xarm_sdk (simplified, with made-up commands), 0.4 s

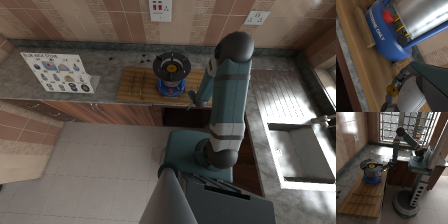R 472 86 40, 16 -21 -97, 87 50 4, 10, tips 17 29 107, 18 64 108, 7 44 70. Base. Head 12 67. Camera -2 185 831, 38 8 -92, 20 -98 0
arm.set_servo_cartesian([472.1, 86.3, 39.6, 177.8, 14.9, 119.2])
arm.set_gripper_position(90)
arm.move_thumb(17.4, 28.5, 106.5)
arm.move_index(17.5, 63.6, 108.3)
arm.move_middle(6.6, 43.9, 70.0)
base.move(0.0, 0.0, 0.0)
head.move(11.7, 67.1)

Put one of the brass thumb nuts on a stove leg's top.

arm.set_servo_cartesian([472.5, 86.7, 127.0, 177.8, 15.0, 119.2])
arm.set_gripper_position(59)
arm.move_thumb(17.3, 30.5, 105.6)
arm.move_index(18.6, 59.5, 106.2)
arm.move_middle(6.6, 43.9, 67.0)
base.move(0.1, 0.0, 0.0)
